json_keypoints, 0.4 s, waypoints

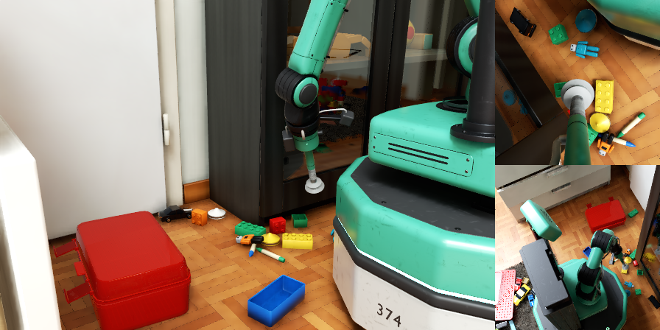R 365 109 151, 19 -39 -90, -77 51 -39, 40. Camera -382 799 548, 78 -53 -33, -56 -83 0
{"arm": {"points": [341.9, 156.4, 258.6, 388.1, 93.9, 162.4, 342.0, 124.4, 139.1]}}

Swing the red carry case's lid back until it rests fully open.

{"arm": {"points": [325.6, 168.2, 268.8, 394.6, 110.4, 184.0, 341.3, 117.2, 157.2]}}
